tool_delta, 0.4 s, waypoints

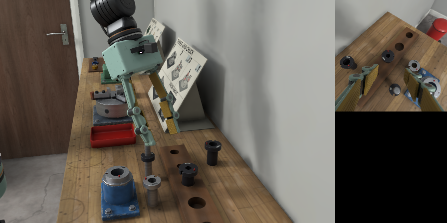R -21 373 739, 35 89 -31, -73 5 -68, 72. Camera 530, 0 40 92, 100 1 0

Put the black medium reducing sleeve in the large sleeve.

R511431516538497434500
